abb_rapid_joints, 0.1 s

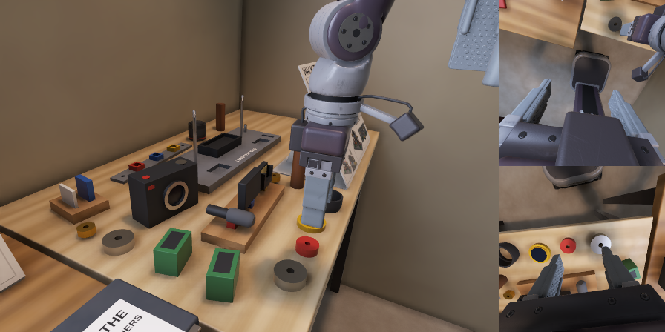R joints -27 54 20 85 -1 22 28, 438 -1 111, -1 -1 -100, 0 100 -1, 61. L joints -11 3 20 126 0 31 11, 329 139 322, 0 0 -100, 0 -100 0, 94. Torso joints 824. Base. Camera 397 393 331, 32 -86 -40, -93 -37 5
T_ROB_R: MoveAbsJ [-26.6,54.3,19.6,84.8,-0.8,21.7,27.5], vmax, fine, tool0;
T_ROB_R: g_MoveTo 61.0;
T_ROB_L: MoveAbsJ [-10.7,3.1,20.3,125.9,0.0,30.5,10.6], vmax, fine, tool0;
T_ROB_L: g_MoveTo 94.0;
Set_torso [824.0];
Set_base [0.0,0.0,0.0];

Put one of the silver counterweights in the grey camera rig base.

T_ROB_R: MoveAbsJ [-29.4,63.3,17.6,75.6,-0.2,23.0,29.7], vmax, fine, tool0;
T_ROB_L: MoveAbsJ [-10.7,3.1,20.3,125.9,0.1,30.6,10.6], vmax, fine, tool0;
